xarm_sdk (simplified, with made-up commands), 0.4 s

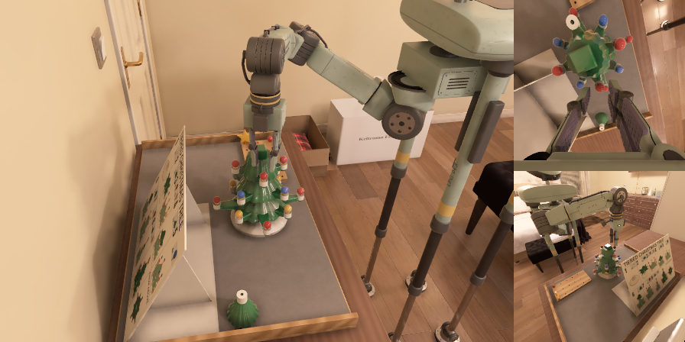R 659 166 245, 0 0 -100, -92 39 0, 30. Base. Camera 798 901 756, -13 -80 -59, -99 16 0
arm.set_servo_cartesian([659.3, 166.2, 244.9, -180.0, 0.2, -112.8])
arm.set_gripper_position(216)
base.move(0.0, 0.0, 0.0)

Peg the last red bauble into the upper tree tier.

arm.set_servo_cartesian([649.8, 127.3, 274.0, -180.0, 0.2, -112.8])
base.move(-0.2, -0.2, 0.0)
